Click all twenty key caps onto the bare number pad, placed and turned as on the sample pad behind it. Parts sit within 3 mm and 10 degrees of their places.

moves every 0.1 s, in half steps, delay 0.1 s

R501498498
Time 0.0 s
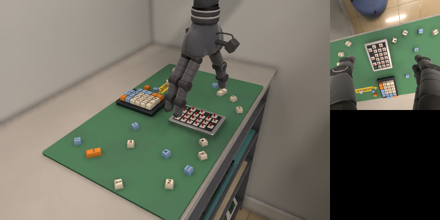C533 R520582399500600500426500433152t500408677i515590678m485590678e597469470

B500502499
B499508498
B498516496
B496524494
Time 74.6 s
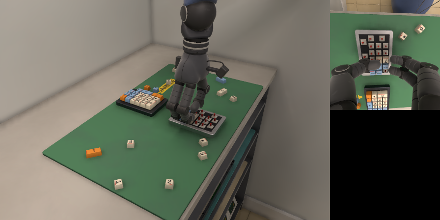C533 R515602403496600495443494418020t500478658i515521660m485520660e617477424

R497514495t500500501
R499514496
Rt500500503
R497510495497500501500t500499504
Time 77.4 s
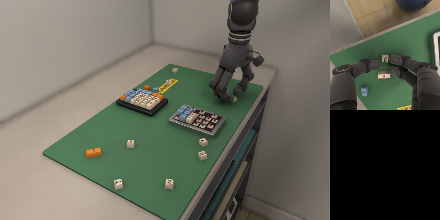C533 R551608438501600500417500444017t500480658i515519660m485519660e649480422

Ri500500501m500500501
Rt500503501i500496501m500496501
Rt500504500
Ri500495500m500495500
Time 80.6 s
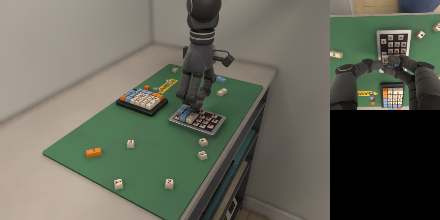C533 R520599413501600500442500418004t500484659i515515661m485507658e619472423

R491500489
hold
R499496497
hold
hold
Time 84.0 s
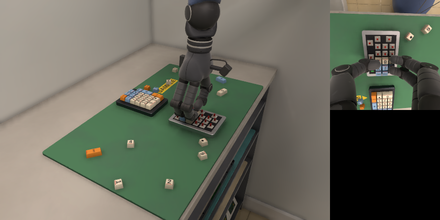C533 R517602407496600495443494418020t500478658i515521660m485521660e620476424

R499514497
Rt500500503
hold
Rt500499504
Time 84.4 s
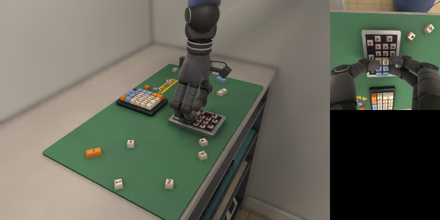C533 R518603407496600495443494418019t500479657i515521660m485520660e620476424

R497506495
R497490495501500498500
R500474500506500496500t500498504
R513472525508504496500t500499502
R530480556506508496500t500500499
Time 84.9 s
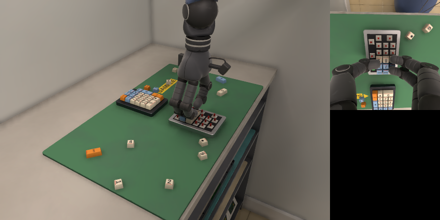C533 R518600408498600498442498418021t500477660i515521660m485521660e618474423

R544490584503512497500t500501498e542494499
R551496601501514498500e549500499
R553498606500516500500e549506499
R553498606503516499500
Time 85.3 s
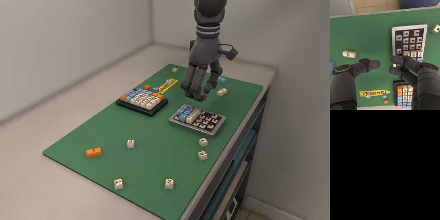C533 R528599428500600499435499424020t500478659i515521660m485521660e627473423

R553496606503516499500
R553496606502516501500
R553498606502514501500e523510499
R551500601503514499500e513508500
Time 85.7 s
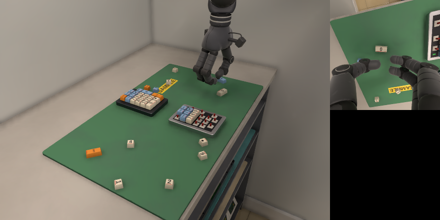C533 R540599453499600499426499433020t500478659i515521660m485521660e637475423

R538506578503512499500e506514502
R527514553503508499500e497514503
R513508525503504499500e495512503
hold
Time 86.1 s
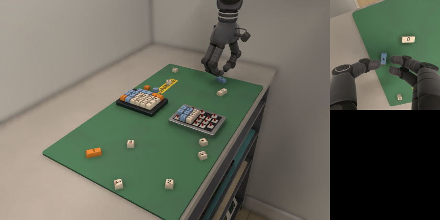C533 R548601469500600499421499439020t500478659i515521660m485521660e639476423

hold
hold
R499516497
R499534497t500502499i500498499m500499499
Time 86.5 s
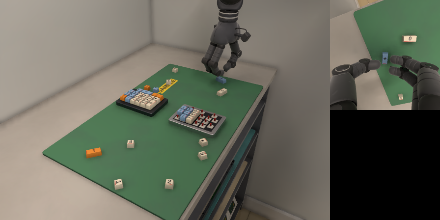C533 R548601469500600500421500439020t500478659i515521660m485521660e639476423

R499530497500498500500t500502500i500498500m500498500
R499518496t500502499
R499506496t500503498i500498499m500497499
Rt500500499i500499500m500499500
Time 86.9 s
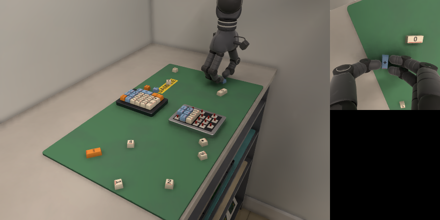C533 R548608469500600500421500438017t500480658i515519660m485519660e638480424

Rt500500501
Rt500503502i500496501m500496501
hold
Rt500504500i500495500m500495500
Rt500504500i500495500m500495500
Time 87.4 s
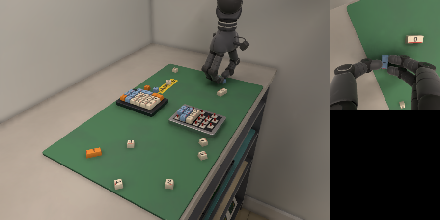C533 R548608469500600500421500438009t500483659i515515660m485515660e638480424

Rt500500499i500499499m500499499
Rt500502498i500498498m500498498
Rt500504496i500497497m500497497
Rt500505497
